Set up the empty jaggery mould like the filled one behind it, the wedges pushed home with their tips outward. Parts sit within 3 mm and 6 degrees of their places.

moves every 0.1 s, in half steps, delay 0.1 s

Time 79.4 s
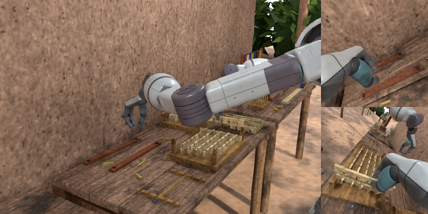C517 R581655692499600496435496425000t522546652i525568655m509556579e708592723 L475647646499600500583501445022t521463653i530421655m506421654e529584520

R470534455e469522491
R479526471
R490524481
R494514494
hold
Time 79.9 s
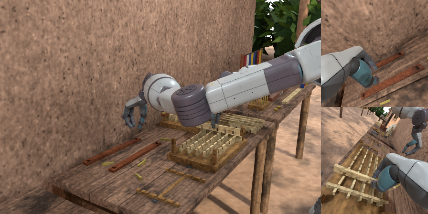C517 R575662683498600495434495425000t522546652i525568655m509556579e701598721 L474647646499600500583501445022t521463653i530421655m506421654e529585520

Rt503514496
hold
hold
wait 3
R499508497503504499500
R499518497504506499500
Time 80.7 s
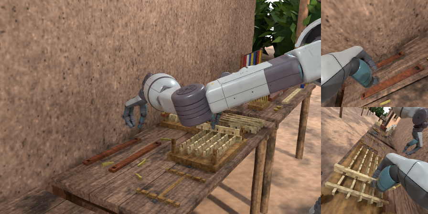C517 R575663683498600495434495425000t522546653i525568655m509556579e701599721 L475647646499600500583501445022t521463653i530421655m506421654e529584520

R499522497503504499500
R498520499
R500522500
R500526500
R500526500
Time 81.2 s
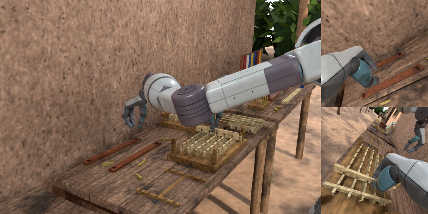C517 R575668683499600497432497426000t522546653i525568655m509556579e700600720 L475647646499600500583501445022t521463653i530421655m506421654e529584520

R500522500
R500522500
R499520502
R500518500
R500514500t504514495
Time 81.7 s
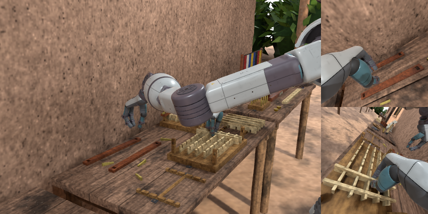C517 R575674682499600497433497426000t522546653i525568655m509556579e700603718 L475647646499600500583501445022t521463653i530421655m506421654e529584520

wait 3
Rt503511497i501489496
Rt501504499i500496499
Rt500499500i500501500
hold
R499502502t500499500i500501500
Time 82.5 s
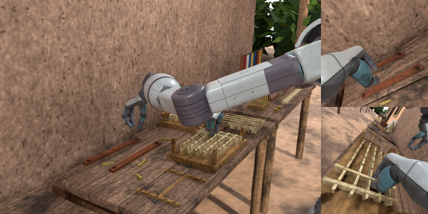C517 R575675682499600497432497426000t522544653i525570655m509556579e700604718 L475647646499600500583501445022t521463653i530421655m506421654e529584520

hold
Rt501497500i500503500
Rt500492500i499509500m500499504
Rm500499508
Rt499496500m500498509
Ri499502500m500498505
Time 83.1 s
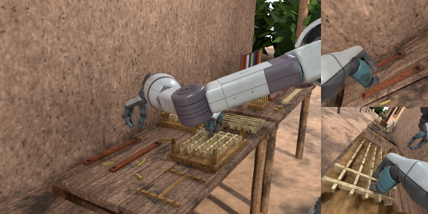C517 R575676683499600497432497426008t522537653i524578655m509554583e700604718 L475647646499600500583501445022t521463653i530421655m506421654e529584520

R500498500m500499504
R500494500m500500503
R500478500
R502464501m500501502
R507456509m500501502
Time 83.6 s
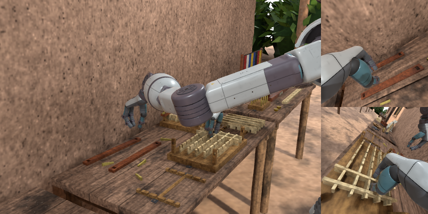C517 R575674683499600497432497426009t521536653i523580655m509553591e700603718 L475647646499600500583501445022t521463653i530421655m506421654e529584520

R514462520
R524476539e523472513
R534490553501498498500
R547498575503498499500
R560504588
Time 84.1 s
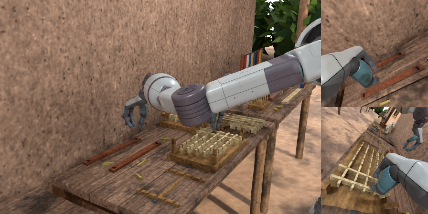C517 R579666690499600497433497426010t521536653i523580655m509554592e705597721 L474647646499600500583501445022t521463653i530421655m506421654e530584520

R568502601503498499500
R570500606501496498500
R571500609501496498500e545466510
R571500609503496499500e542466509
R568500605e536470507
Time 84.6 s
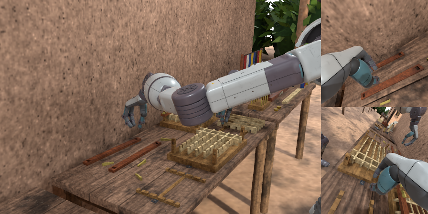C517 R596666714500600498435498424010t521537653i523580655m509554592e718590723 L475647646499600500583501445022t521463653i530421655m506421654e530584520

R563502597503498497500e528476504
R557508584501498496500
R547516570
R533530550501498498500
R519542530503498499500
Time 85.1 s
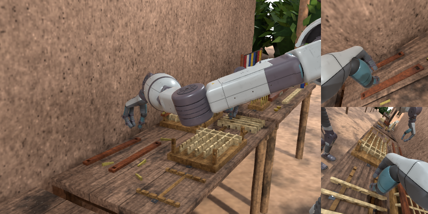C517 R611668737500600499436500423010t521537653i523580655m509554592e725585724 L475647646499600500583501445022t521463653i530421655m506421654e530584520

R506540513
R501530504
R500516500
R501506498
hold
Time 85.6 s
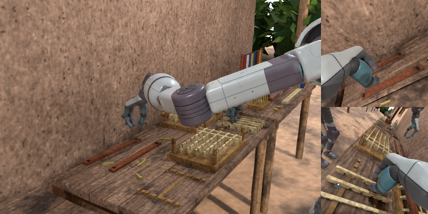C517 R614676741501600500437501422010t521537653i523580655m509554592e724588723 L474647646499600500583501445022t521463653i530421655m506421654e530584520

hold
hold
R500510500i500498500
R500520500499500502500t500503501i500495500
R501526498
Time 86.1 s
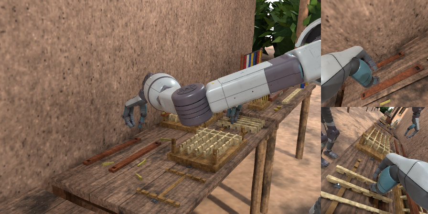C517 R614677741501600500437501422009t521537653i523579655m509554592e724588723 L475647646499600500583501445022t521463653i530421655m506421654e530584520

R502522501t500504500i501495500
R500516500t500506500i501495500
R500510500i501495500
Rt500505500i500495500
Rt500505500i500495500
